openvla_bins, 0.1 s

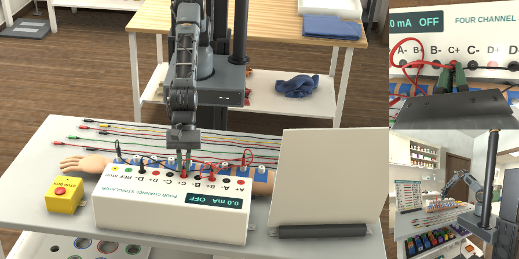R -30 104 1479, 0 100 4, -100 0 0, 11. Base. Camera 1035, 0 -84 -54

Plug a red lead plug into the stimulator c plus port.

128 128 128 128 128 128 70 128 128 128
